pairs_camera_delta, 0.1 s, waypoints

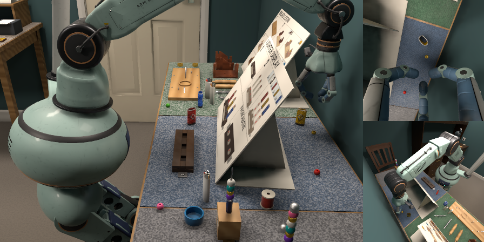R 397 -65 1027, 0 88 47, 96 14 -26, 22, tips 0 -19 132, 17 9 132, -17 9 132. Base. Camera 548, 0 -88 -47

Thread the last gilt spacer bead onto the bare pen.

position x=+8 y=+36 z=+23 rotation rx=-0.1 ry=+2.2 rz=+0.9 grip=-1 thumb thumb_x=+0 thumb_y=+1 thumb_z=+0 index index_x=+0 index_y=-1 index_z=+0 middle middle_x=+1 middle_y=+0 middle_z=+0 | base forward=-1 left=+0 turn_left=+0.0
